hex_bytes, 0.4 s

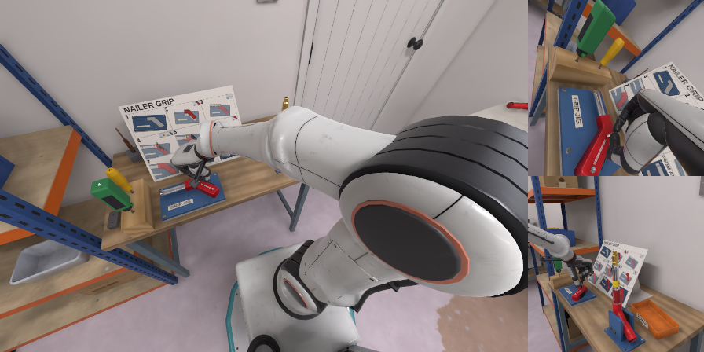R -251 545 424, -1 99 15, -92 -7 38, 0, tips 25 53 155, 26 76 157, 9 62 94, -14 59 84, -31 58 76. Base. Camera 615, 0 78 62, 100 0 0

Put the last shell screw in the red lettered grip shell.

8047EC82C800800800FF6800800800800800800800800800800800800800800800800800800
